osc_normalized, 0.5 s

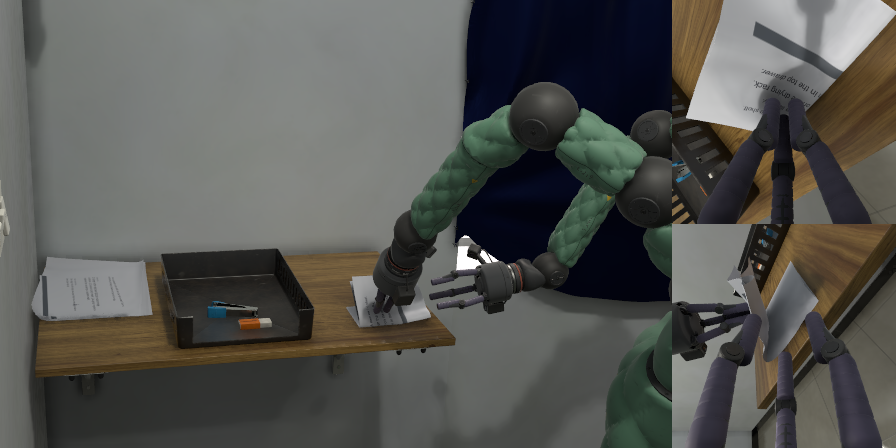R 568 -51 882, 73 66 -18, 51 -70 -49, 44. L 623 95 894, 43 -40 -81, -89 -36 -29, 9. Camera -119 1610 1591, 47 -83 -30, -86 -50 4

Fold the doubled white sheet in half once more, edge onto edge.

[0.000, 0.001, 0.000, 0.000, 0.000, 0.000, 0.14, 0.012, -0.007, -0.149, 0.000, 0.000, 0.000, 0.81]
